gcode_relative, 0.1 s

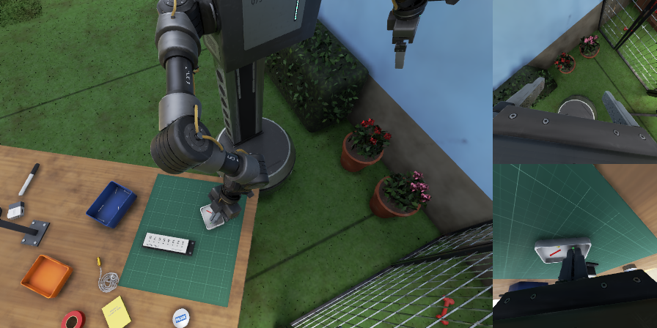R 460 -427 20, 7 -57 -82, 99 13 0, 2. L 403 267 384, 14 39 -91, 59 -77 -24, 110. Base. Camera 725 -423 883, -41 21 -89, 50 87 -3

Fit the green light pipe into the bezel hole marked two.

T1 G91 G1 X-0.2 Y-0.5 Z-0.9 A1.5 B0.2 C0.0 S4.4
